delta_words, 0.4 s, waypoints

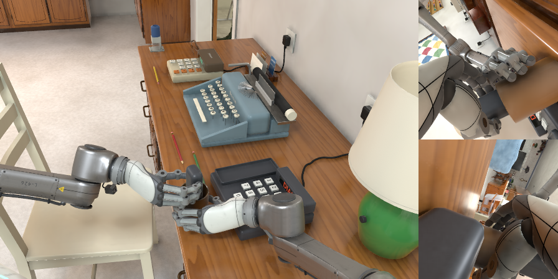R -21 670 647, -52 35 78, -83 0 -55, 78, tips 11 4 134, 25 100 136, 6 98 135, -11 98 131. L -35 592 648, 90 16 40, -41 0 91, 46, tips 14 -22 133, 25 -83 135, 6 -84 135, -11 -87 131. Camera 713, 1 58 81, 100 -2 0

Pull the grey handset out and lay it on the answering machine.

R right 0 tipaway 0 close 3t500501500i500497500m500499500r500500500 L up 1 tipaway 0 open 10t499507501i500497500m500499500r500500500
